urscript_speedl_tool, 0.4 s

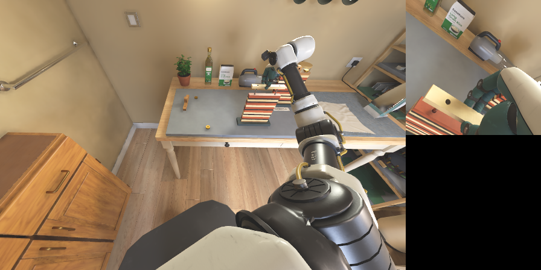R 328 369 635, 0 100 0, 3 0 100, 17, tips 14 30 124, 24 61 125, 6 62 125, -10 43 56, -22 42 51. Base. Head -29 49. Camera 666, 1 78 63, 100 -2 0

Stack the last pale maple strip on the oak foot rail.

speedl(in_tool([0.002, 0.002, 0.093, -0.04, 0.01, 0.00]), a=5)
rq_move(250)
set_thumb([0.000, -0.005, 0.002])
set_index([0.000, 0.000, 0.000])
set_middle([0.000, 0.003, 0.001])
set_ring([0.000, 0.000, 0.000])
set_little([0.000, 0.000, 0.000])
set_base([0.000, 0.000, 0.000])
set_head([0.00, 0.00])
